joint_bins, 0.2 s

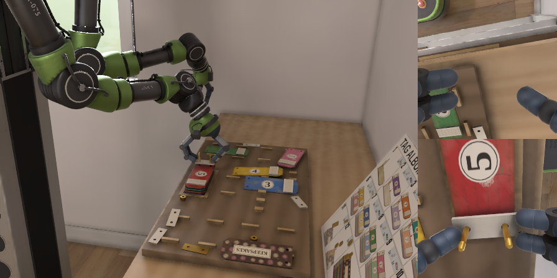R joints -59 14 70 -38 -66 -112, 395 177 57, 1 -1 -100, -100 -1 -1, 45, tips 0 -30 129, 12 31 131, -12 31 131. L joints 39 -15 115 -23 -67 -142, 318 469 132, 0 0 -100, 27 96 0, 50, tips 0 34 131, 12 -33 133, -12 -33 133. Torso joints 783. Base. Camera 638 -930 583, -19 91 -37, 98 21 1

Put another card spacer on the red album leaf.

128 129 124 127 130 131 61 128 128 128 128 128 128 128 128 128 128 128 128 128 128 128 102 128 128 128 128 128 128 128 128 128 128 128 128 128
